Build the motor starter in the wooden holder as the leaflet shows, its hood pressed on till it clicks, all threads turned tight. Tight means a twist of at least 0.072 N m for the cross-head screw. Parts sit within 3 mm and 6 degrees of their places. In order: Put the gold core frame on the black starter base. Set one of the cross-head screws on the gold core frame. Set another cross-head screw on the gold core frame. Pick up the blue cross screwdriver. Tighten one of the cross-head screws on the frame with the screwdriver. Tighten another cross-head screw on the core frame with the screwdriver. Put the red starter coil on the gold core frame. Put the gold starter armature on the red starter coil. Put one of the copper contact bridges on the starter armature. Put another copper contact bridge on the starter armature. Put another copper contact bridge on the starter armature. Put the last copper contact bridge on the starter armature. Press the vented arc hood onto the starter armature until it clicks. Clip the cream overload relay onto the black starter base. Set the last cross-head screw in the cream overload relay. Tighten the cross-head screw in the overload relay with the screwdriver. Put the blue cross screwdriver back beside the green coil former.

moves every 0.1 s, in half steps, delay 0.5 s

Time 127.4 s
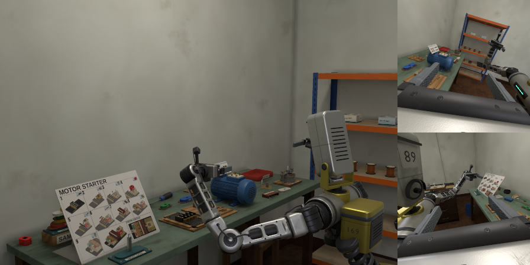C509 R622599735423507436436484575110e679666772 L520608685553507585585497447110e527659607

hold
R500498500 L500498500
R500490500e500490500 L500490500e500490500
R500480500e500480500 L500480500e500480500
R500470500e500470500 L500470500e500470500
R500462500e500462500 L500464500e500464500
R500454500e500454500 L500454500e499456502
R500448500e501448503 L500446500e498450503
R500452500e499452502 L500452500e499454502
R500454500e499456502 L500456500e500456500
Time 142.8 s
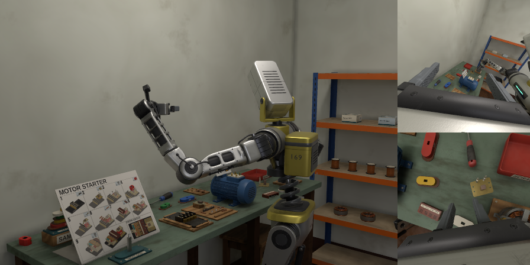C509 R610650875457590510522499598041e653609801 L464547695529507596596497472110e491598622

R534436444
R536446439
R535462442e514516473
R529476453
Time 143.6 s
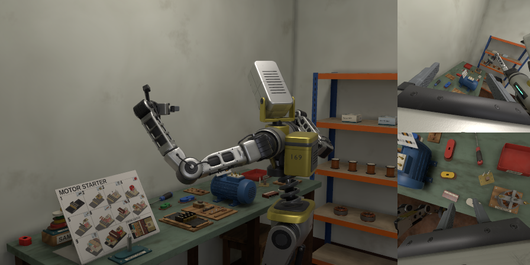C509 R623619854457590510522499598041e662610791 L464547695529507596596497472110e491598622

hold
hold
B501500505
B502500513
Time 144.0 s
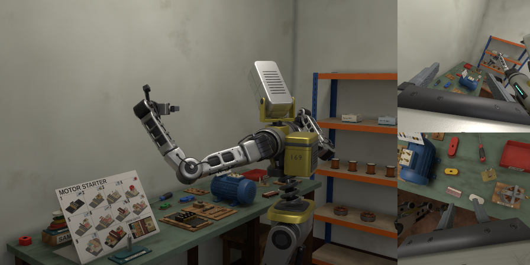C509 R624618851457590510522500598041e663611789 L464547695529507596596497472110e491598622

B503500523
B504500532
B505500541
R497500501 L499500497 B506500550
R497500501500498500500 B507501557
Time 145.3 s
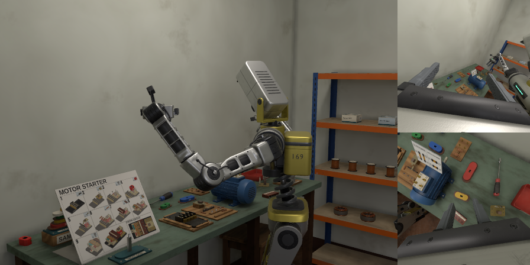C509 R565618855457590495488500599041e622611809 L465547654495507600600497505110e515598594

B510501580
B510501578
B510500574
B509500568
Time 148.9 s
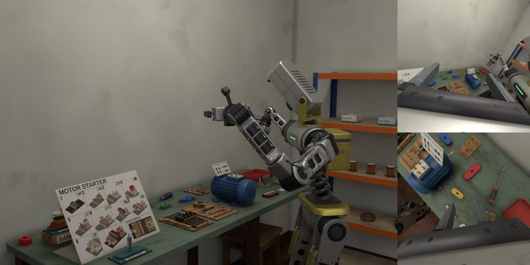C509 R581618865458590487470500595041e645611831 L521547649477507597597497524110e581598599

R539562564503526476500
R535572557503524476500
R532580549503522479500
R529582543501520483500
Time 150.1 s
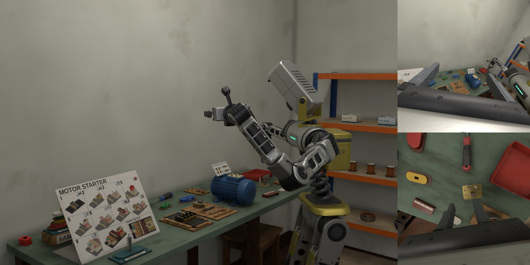C509 R598653892492600500510501600041e643607834 L521547649477507597597497524110e581598599

R501504502
hold
hold
hold
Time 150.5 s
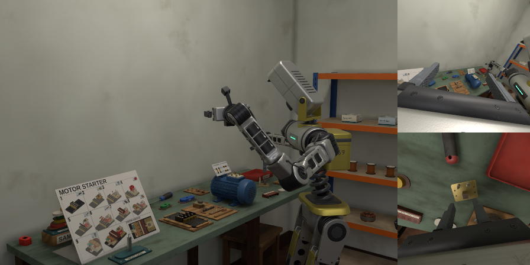C509 R602667897499600500518500598041e638608835 L521547649477507597597497524110e581598599

hold
R500516500
R500534500
R498546501
R498550501e485522495
R500544500
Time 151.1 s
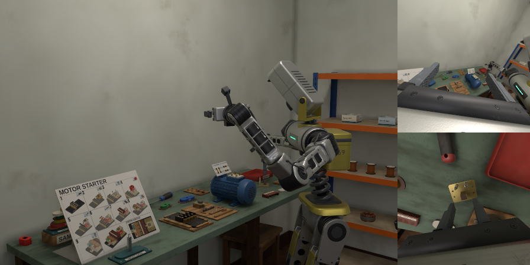C509 R602668898500600500518500598041e638608835 L521547649477507597597497524110e581598599

R500536500
R500524500
R500514500
R500506500
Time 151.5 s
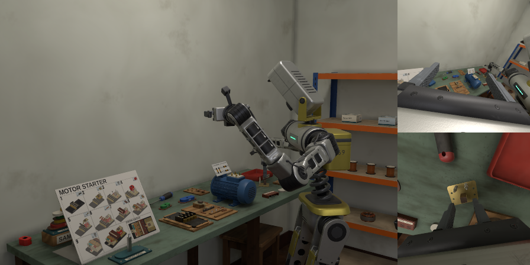C509 R602676898500600500518500598041e635611835 L521547649477507597597497524110e581598599

R500502500
hold
hold
R500500500500500500460
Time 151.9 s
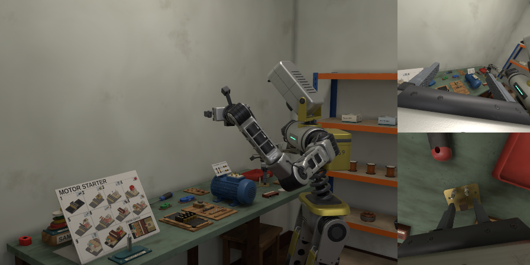C509 R602682898500600500518500598041e633613834 L521547649477507597597497524110e581598599

hold
hold
hold
hold
hold
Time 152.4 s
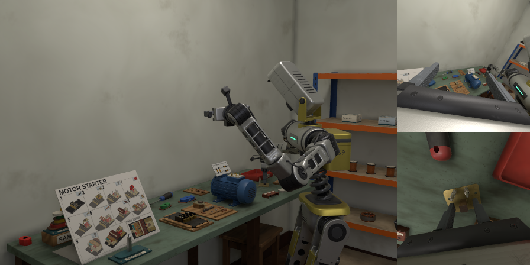C509 R602682898500600500518500598033e633613834 L521547649477507597597497524110e581598599

R500486500
R497470500
R479458497
R456452495
R431450493
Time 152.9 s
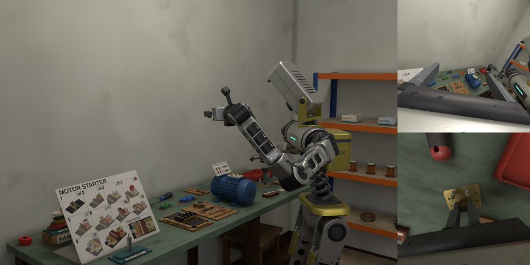C509 R602682898500600500518500598016e633613834 L521547649477507597597497524110e581598599

R414452492
R406454491
R407456490
R407456490e439474512
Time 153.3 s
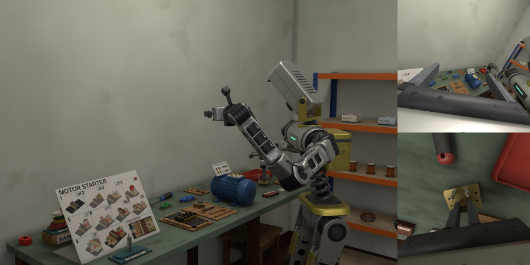C509 R598675897500600500518500598016e633610835 L521547649477507597597497524110e581598599

R407454490
R417454492
R427456491
R440460491
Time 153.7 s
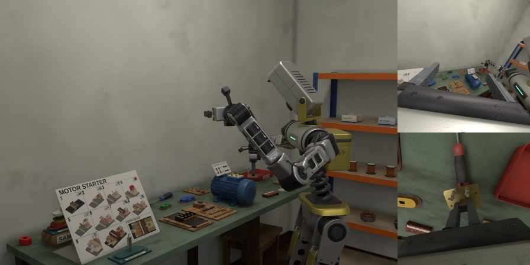C509 R579665895501600500518500598016e623605839 L521547649477507597597497524110e581598599

R455466494
R465472496
R468474496
R468472496
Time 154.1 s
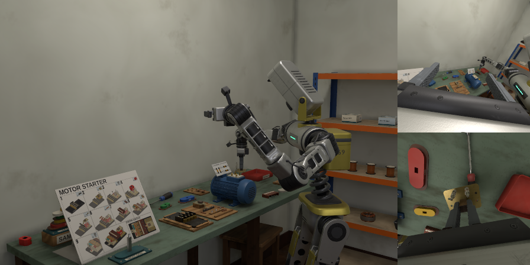C509 R559655893500600500518500598016e610597841 L521547649477507597597497524110e581598599

R464488491
R453508488
R457530487
R474546491
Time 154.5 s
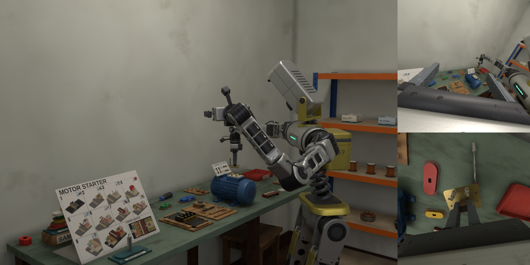C509 R552650892500600500518500598016e603592841 L521547649477507597597497524110e581598599

R493540498
R499520498
hold
hold
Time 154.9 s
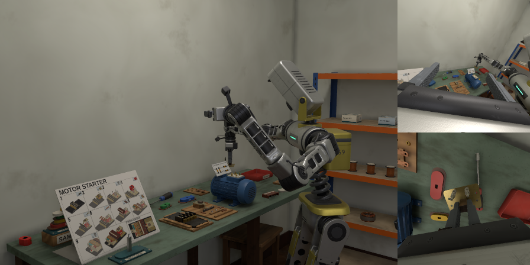C509 R543652890501600500518500598016e594597838 L521547649477507597597497524110e581598599

hold
hold
B500500502
B500500512
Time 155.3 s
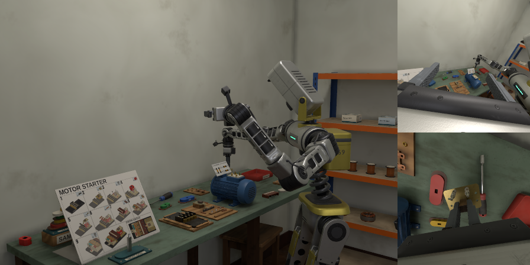C509 R543657890500600500518500598016e593599837 L521547649477507597597497524110e581598599

R500498500 B500500529
R497498500 L502500496 B500500546
R496498498 B500500558
R498498497 B500500561
R499498498 L502500499 B500500557
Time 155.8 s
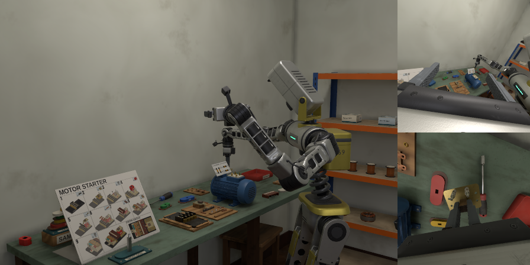C509 R539657888500600500515500599016e591599837 L522547647474507596597497526110e582598599

B500500546
B500500530
R504500503 L498500501
R504500505 L497500504
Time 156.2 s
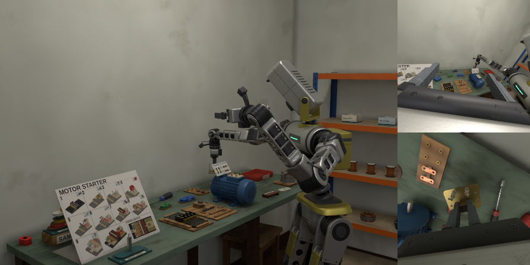C509 R514657872500600500501500600016e572599829 L533547631461507592592497540110e601598592

hold
R500498500
hold
hold
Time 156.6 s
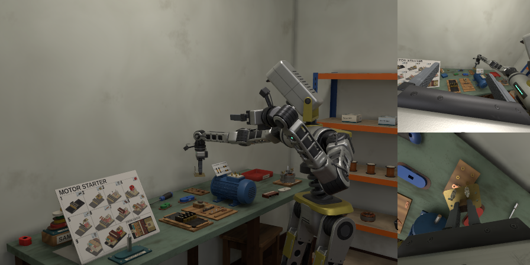C509 R500656860500600500491500600016e561599822 L542547622452507587588497548110e613598590

hold
R489496477500504500500
R476492449500508500500
R466490423500512500500
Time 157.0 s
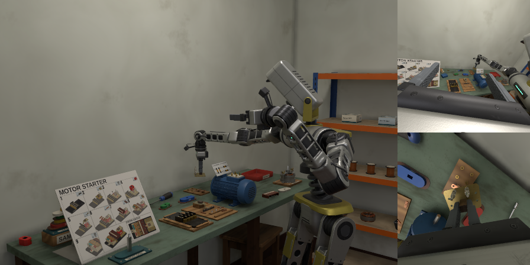C509 R500656861500600500492500600016e562599823 L542547622452507588588497548110e612598590

R463488409500516500500
R472490398500518500500
R481488396498520501500
R489490394498522501500
R491494393498522501500
